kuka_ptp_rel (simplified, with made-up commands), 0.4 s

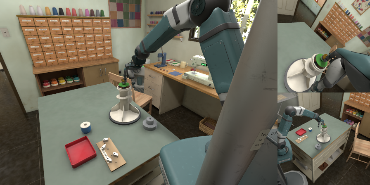R joints -22 25 99 18 0, 614 244 287, 1 0 -100, 92 38 1, 56, tips 15 -3 124, 16 94 126, 6 44 74. Torso joints 693. Base. Camera -176 328 635, 87 -16 -46, -17 -99 2

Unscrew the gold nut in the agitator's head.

PTP_REL {A1 0.42, A2 4.83, A3 -7.86, A4 3.26, A5 0.43}
GRIP(57.2)
SET_index({index_x -1.0, index_y 1.8, index_z -1.0})
